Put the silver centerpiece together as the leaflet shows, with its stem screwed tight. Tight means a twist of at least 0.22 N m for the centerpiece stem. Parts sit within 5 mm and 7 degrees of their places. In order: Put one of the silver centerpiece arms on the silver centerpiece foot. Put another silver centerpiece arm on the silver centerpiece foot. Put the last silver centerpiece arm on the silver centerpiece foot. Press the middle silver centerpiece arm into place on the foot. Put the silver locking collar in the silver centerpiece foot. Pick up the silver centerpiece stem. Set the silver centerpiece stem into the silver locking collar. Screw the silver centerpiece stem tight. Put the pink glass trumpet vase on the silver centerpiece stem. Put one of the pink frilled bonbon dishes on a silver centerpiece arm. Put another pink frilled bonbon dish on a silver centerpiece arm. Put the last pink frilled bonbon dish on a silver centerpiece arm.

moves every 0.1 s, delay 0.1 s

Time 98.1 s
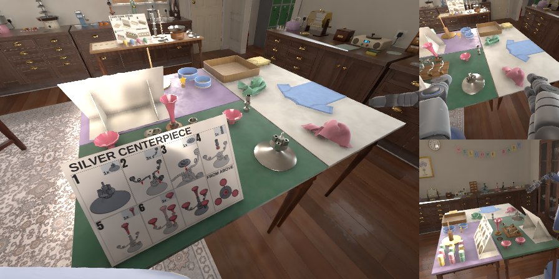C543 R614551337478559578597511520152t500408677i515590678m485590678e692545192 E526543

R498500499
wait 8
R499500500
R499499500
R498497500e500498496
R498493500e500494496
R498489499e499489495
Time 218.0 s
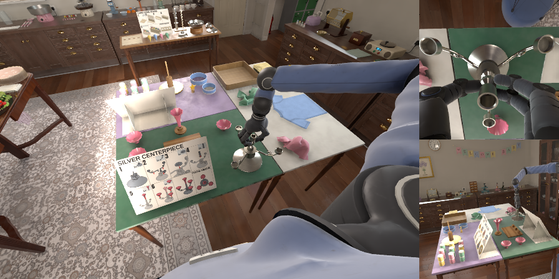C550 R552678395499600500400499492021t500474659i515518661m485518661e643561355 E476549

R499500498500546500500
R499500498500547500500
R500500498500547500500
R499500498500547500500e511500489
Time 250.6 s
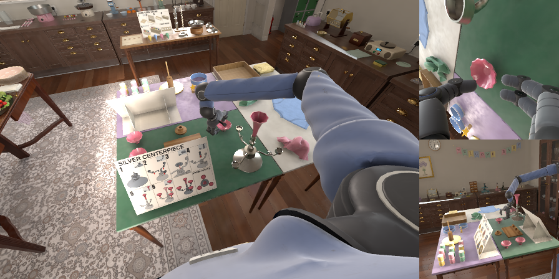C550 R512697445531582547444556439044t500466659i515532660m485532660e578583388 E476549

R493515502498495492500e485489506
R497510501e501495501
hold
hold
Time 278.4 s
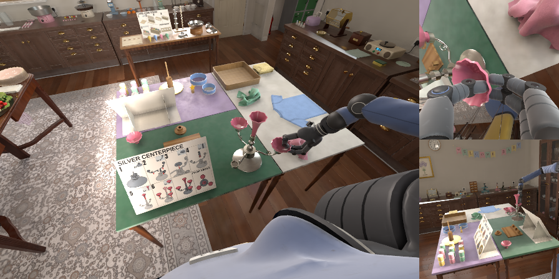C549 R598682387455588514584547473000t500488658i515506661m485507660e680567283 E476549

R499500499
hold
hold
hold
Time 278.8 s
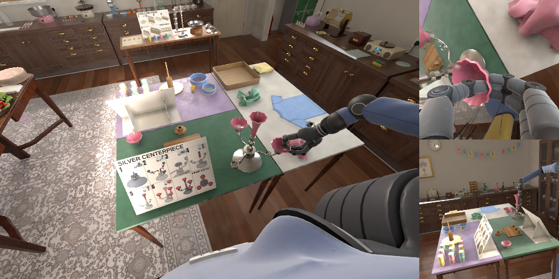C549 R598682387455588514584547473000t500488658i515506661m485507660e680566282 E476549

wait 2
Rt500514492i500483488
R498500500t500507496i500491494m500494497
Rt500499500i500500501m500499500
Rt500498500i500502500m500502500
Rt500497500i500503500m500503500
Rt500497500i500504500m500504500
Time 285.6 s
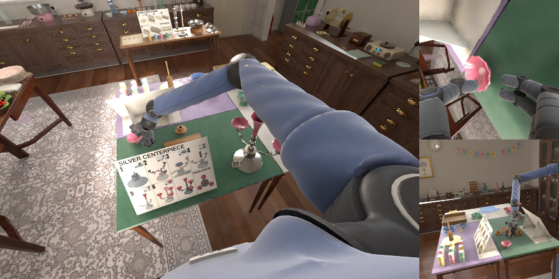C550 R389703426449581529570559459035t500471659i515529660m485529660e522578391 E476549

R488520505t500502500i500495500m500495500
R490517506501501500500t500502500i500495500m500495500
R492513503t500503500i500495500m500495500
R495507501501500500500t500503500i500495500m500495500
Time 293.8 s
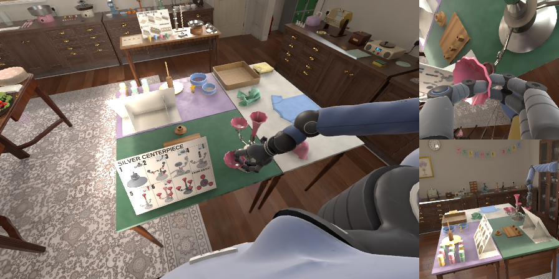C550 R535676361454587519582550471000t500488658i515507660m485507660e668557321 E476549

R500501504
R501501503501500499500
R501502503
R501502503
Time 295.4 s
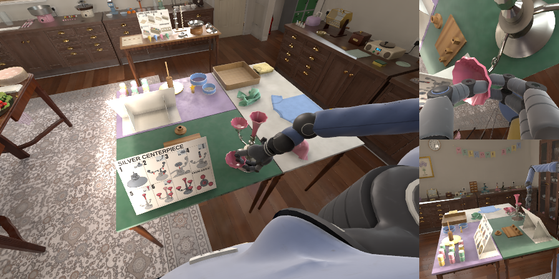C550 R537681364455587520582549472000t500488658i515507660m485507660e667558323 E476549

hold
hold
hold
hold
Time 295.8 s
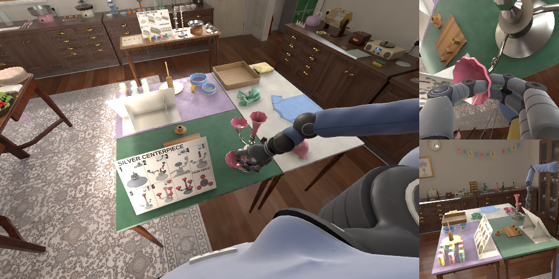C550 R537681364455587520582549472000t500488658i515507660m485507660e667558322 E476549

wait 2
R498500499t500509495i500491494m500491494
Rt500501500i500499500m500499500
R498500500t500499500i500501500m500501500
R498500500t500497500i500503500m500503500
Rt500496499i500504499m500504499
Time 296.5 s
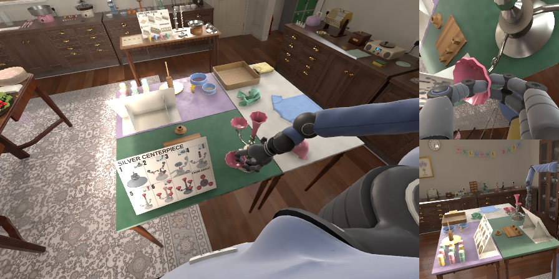C550 R537681364455587520582549472000t500487659i515508661m485508661e667558322 E476549

Rt500492500i500509499m500510499
Rt500485502i500516500m500517500
Rt500483501i500519500m500519500
Rt500489501
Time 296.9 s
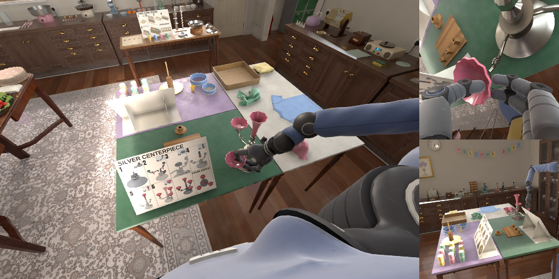C550 R537681364455587520582549472021t500476659i515519660m485520660e667558322 E476549

R499501499i500508500m500508500
hold
hold
Rt500500499
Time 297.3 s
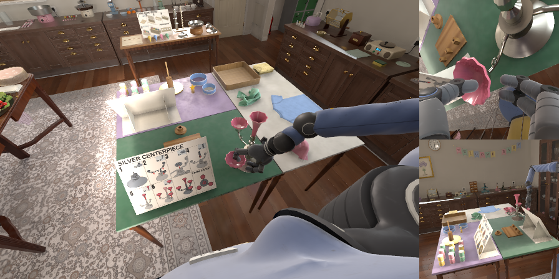C550 R537681364455587520582549472039t500468659i515530660m485530660e667558322 E476549

hold
R500497498500500499500
R503491497
R503480495500500499500
R500466494499500498500
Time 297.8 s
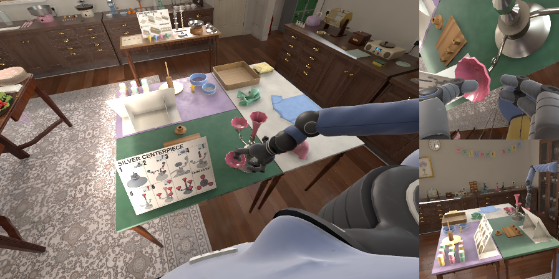C550 R538676363455587520583549472039t500468659i515530660m485530660e669557318 E476549

R489458496498500496500
R473457499497500493500
R461461502496500492500
R457466504496500492500
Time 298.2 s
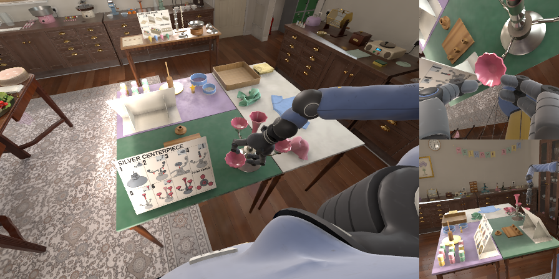C549 R530658362462591517586542470040t500468659i515530660m485531660e661554332 E476549

R458470504497500492500
R460472503497500492500
R461472502497500493500e466479535
R461472502497500493500
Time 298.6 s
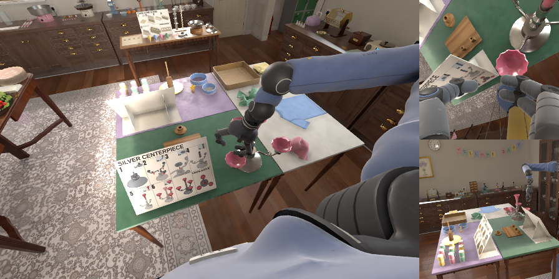C550 R515645364471595513590531469040t500468659i515530660m485531660e638544359 E476549

R461472502497500493500
R462473502497500493500
R471480501497499494500e485483509
R481488500e501487497
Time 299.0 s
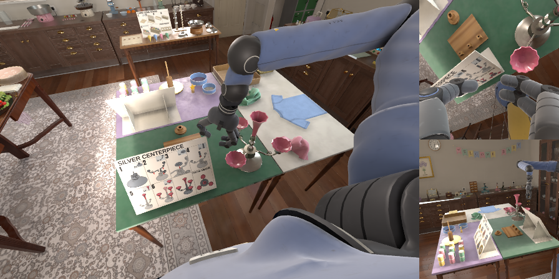C550 R501634365481598509592521468040t500468659i515530660m485531660e615531375 E476549

R492494498500500499500
R498498498
hold
hold
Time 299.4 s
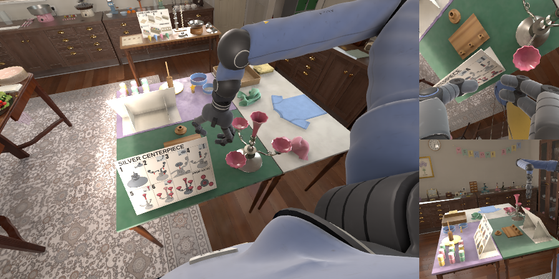C550 R499633365482598509592520468040t500468659i515530660m485531660e612528376 E476549

hold
hold
R498500498
R498500498
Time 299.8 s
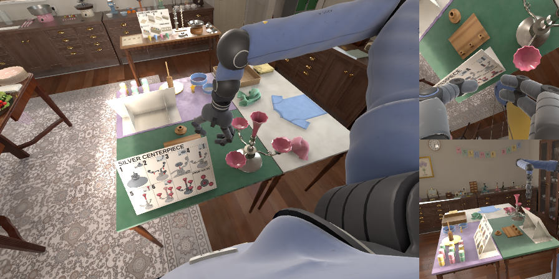C550 R499633365482598509593520468040t500468659i515530660m485531660e611528376 E476549

hold
hold
hold
hold
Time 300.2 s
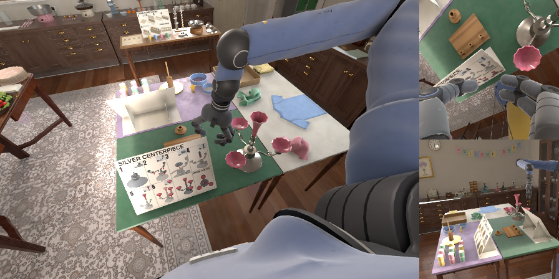C550 R499633365482598509593520468040t500468659i515530660m485531660e611528377 E476549

hold
hold
hold
hold
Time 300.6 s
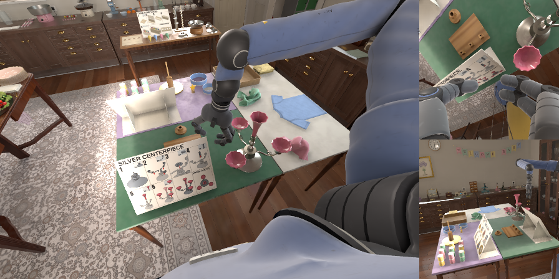C550 R499633365482598509593520468040t500468659i515530660m485531660e611528377 E476549

done
